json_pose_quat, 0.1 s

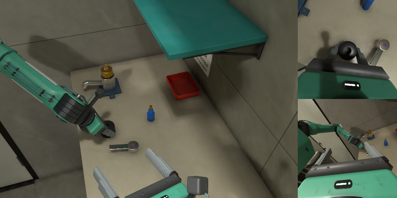R 427 -66 331, -5 100 -7, 94 2 -33, 110. L 509 271 23, 50 2 -87, 3 -100 -1, 55. Base. Camera 330 -306 773, 37 59 -72, 84 -55 -1
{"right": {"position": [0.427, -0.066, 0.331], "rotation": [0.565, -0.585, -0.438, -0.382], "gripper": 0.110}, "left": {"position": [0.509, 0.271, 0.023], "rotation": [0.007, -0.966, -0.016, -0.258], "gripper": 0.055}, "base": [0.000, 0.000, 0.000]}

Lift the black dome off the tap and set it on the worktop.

{"right": {"rotation": [0.566, -0.585, -0.438, -0.382]}, "left": {"position": [0.509, 0.270, 0.021], "gripper": 0.080}}
